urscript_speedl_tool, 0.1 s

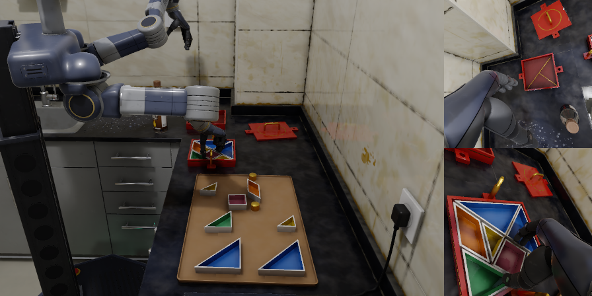R -36 642 1254, 1 100 0, 72 -1 70, 61, tips 16 7 125, 24 84 125, 7 82 125, -10 43 56, -22 42 51. L -202 302 1629, -34 93 -16, -84 -38 -39, 96, tips 15 12 123, 21 -106 124, 4 -106 125, -13 -107 122, -28 -104 102. Base. Camera 684, 0 45 89, 100 0 0

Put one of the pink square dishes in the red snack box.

speedl(in_tool([0.003, 0.001, -0.012, 0.00, 0.00, 0.00]), a=5) # right
rq_move(84) # right
set_thumb([0.000, 0.000, 0.000]) # right
set_index([0.000, 0.000, 0.000]) # right
set_middle([0.000, 0.012, 0.006]) # right
set_ring([0.000, 0.000, 0.000]) # right
set_little([0.000, 0.000, 0.000]) # right
speedl(in_tool([0.000, 0.000, 0.000, 0.00, 0.00, 0.00]), a=5) # left
rq_move(0) # left
set_thumb([0.000, 0.000, 0.000]) # left
set_index([0.000, 0.000, 0.000]) # left
set_middle([0.000, 0.000, 0.000]) # left
set_ring([0.000, 0.000, 0.000]) # left
set_little([0.000, 0.000, 0.000]) # left
set_base([0.000, 0.000, 0.00])
